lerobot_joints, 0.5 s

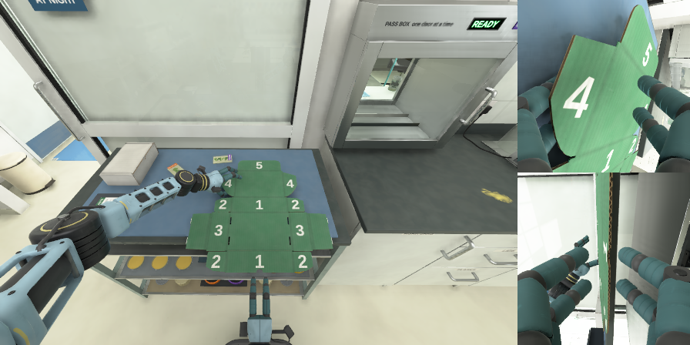R joints -2 8 -84 68 -98 -88 -59, 303 -2 873, 100 0 7, 7 0 -100, 27, tips 19 -22 131, 19 22 131, -19 21 131, -19 -21 131. L joints 60 29 -85 52 137 -24 97, 670 109 937, 53 -65 -54, 24 -50 83, 63, tips 18 40 131, 19 -39 131, -19 -40 131, -19 39 131. Torso joints 824. Base. Head 0 45. Camera 134 1 1527, 71 0 -71, 0 -100 0
{"right_j1.pos": -2.4, "right_j2.pos": 8.4, "right_j3.pos": -84.0, "right_j4.pos": 67.8, "right_j5.pos": -97.7, "right_j6.pos": -87.8, "right_j7.pos": -58.8, "right_grip.pos": 24, "right_thumb_x.pos": 18.9, "right_thumb_y.pos": -21.5, "right_thumb_z.pos": 130.9, "right_index_x.pos": 18.6, "right_index_y.pos": 21.5, "right_index_z.pos": 131.0, "right_middle_x.pos": -18.6, "right_middle_y.pos": 21.0, "right_middle_z.pos": 130.9, "right_ring_x.pos": -18.6, "right_ring_y.pos": -20.8, "right_ring_z.pos": 131.0, "left_j1.pos": 59.9, "left_j2.pos": 28.7, "left_j3.pos": -85.1, "left_j4.pos": 51.5, "left_j5.pos": 136.9, "left_j6.pos": -24.2, "left_j7.pos": 97.4, "left_grip.pos": 56, "left_thumb_x.pos": 18.5, "left_thumb_y.pos": 39.6, "left_thumb_z.pos": 130.8, "left_index_x.pos": 18.6, "left_index_y.pos": -39.1, "left_index_z.pos": 130.7, "left_middle_x.pos": -18.6, "left_middle_y.pos": -39.8, "left_middle_z.pos": 131.0, "left_ring_x.pos": -18.6, "left_ring_y.pos": 39.3, "left_ring_z.pos": 130.8, "t1.pos": 824.3, "forward.pos": 0.0, "left.pos": 0.0, "turn_left.pos": 0.0, "pan.pos": 0.0, "tilt.pos": 44.9}

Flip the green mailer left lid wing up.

{"right_j1.pos": -7.4, "right_j2.pos": 23.1, "right_j3.pos": -73.6, "right_j4.pos": 115.3, "right_j5.pos": -69.7, "right_j6.pos": -77.4, "right_j7.pos": -60.9, "right_grip.pos": 34, "right_thumb_x.pos": 18.9, "right_thumb_y.pos": -27.7, "right_thumb_z.pos": 131.0, "right_index_x.pos": 18.6, "right_index_y.pos": 26.8, "right_index_z.pos": 131.0, "right_middle_x.pos": -18.6, "right_middle_y.pos": 27.4, "right_middle_z.pos": 131.0, "right_ring_x.pos": -18.6, "right_ring_y.pos": -27.5, "right_ring_z.pos": 131.1, "left_j1.pos": 59.8, "left_j2.pos": 28.4, "left_j3.pos": -85.0, "left_j4.pos": 51.0, "left_j5.pos": 137.0, "left_j6.pos": -24.4, "left_j7.pos": 97.2, "left_grip.pos": 57, "left_thumb_x.pos": 18.4, "left_thumb_y.pos": 39.4, "left_thumb_z.pos": 130.8, "left_index_x.pos": 18.6, "left_index_y.pos": -38.8, "left_index_z.pos": 130.8, "left_middle_x.pos": -18.6, "left_middle_y.pos": -39.1, "left_middle_z.pos": 131.0, "left_ring_x.pos": -18.6, "left_ring_y.pos": 39.5, "left_ring_z.pos": 130.8, "t1.pos": 825.1, "forward.pos": 0.0, "left.pos": 0.0, "turn_left.pos": 0.0, "pan.pos": 0.0, "tilt.pos": 44.8}
